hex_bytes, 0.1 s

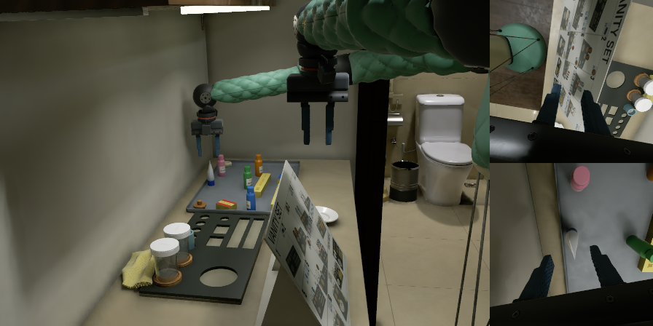R -151 490 1648, 0 100 0, 100 0 0, 53. L 131 238 874, 1 100 0, -98 1 20, 30. Base. Camera 620, -1 31 95, 100 4 0

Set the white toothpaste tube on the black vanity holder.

7FC7FE80E8008008008488007FC7FE800800800BA8800800800
